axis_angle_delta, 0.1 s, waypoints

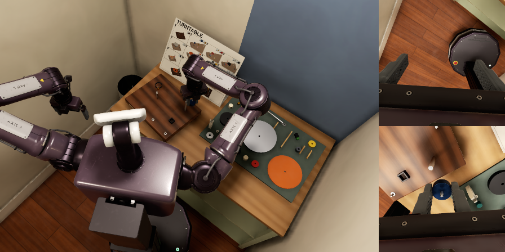R 510 -135 165, 0 1 -100, 48 -88 -1, 30. L 328 366 191, 0 0 -100, 0 -100 0, 110. Base. Camera -222 -169 1293, 47 2 -88, 15 -99 6

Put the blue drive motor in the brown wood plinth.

right position: 0.0 0.1 0.0; rotation: -0.94 0.31 0.16 0.5; gripper: 2.1
left position: 0.0 0.1 0.0
base: 5.5 7.1 0.0
